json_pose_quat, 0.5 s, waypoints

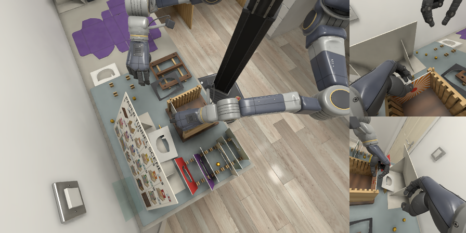R 508 -281 270, 15 5 -99, 90 40 15, 22, tips 15 28 124, 23 65 126, 6 65 125, -10 40 66, -21 39 60. L 550 -117 152, -17 -36 -92, -74 66 -12, 10, tips 15 -35 124, 23 -60 125, 6 -60 125, -10 -41 66, -21 -39 60. Base. Camera 760 -16 813, -29 -16 -94, -47 88 -1
{"right": {"position": [0.508, -0.281, 0.270], "rotation": [0.049, 0.544, 0.835, 0.060], "gripper": 0.022, "thumb": [0.015, 0.028, 0.124], "index": [0.023, 0.065, 0.126], "middle": [0.006, 0.065, 0.125], "ring": [-0.010, 0.040, 0.066], "little": [-0.021, 0.039, 0.060]}, "left": {"position": [0.550, -0.117, 0.152], "rotation": [0.154, 0.389, -0.898, 0.134], "gripper": 0.010, "thumb": [0.015, -0.035, 0.124], "index": [0.023, -0.060, 0.125], "middle": [0.006, -0.060, 0.125], "ring": [-0.010, -0.041, 0.066], "little": [-0.021, -0.039, 0.060]}, "base": [0.000, 0.000, 0.000]}

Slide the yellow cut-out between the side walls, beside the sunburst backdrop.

{"right": {"position": [0.507, -0.281, 0.270], "gripper": 0.021}, "left": {"position": [0.587, -0.056, 0.209], "rotation": [0.117, 0.409, -0.902, 0.074], "gripper": 0.008, "thumb": [0.015, -0.035, 0.125], "index": [0.024, -0.058, 0.125], "middle": [0.006, -0.059, 0.125], "ring": [-0.010, -0.040, 0.067]}}
